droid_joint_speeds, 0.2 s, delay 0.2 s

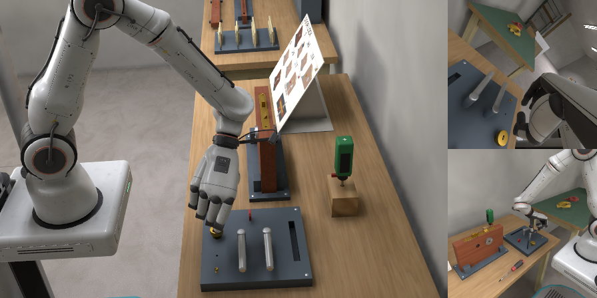R joints -17 23 123 -58 82 109, 423 -21 124, -24 -5 -97, -13 -99 9, 7, tips 24 46 155, 25 87 157, 8 61 105, -14 57 94, -30 55 84. Torso joints 567. Base. Camera 503 -978 1021, -4 82 -57, 100 0 -8

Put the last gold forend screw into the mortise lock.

[0.29, 0.30, -0.12, 0.11, -0.11, 0.23, 0.95, 0.000, 0.000, 0.000, 0.000, 0.000, 0.000, 0.000, 0.000, 0.000, 0.000, 0.000, 0.000, 0.000, 0.000, 0.000, 0.000, 0.000, 0.000, 0.00]
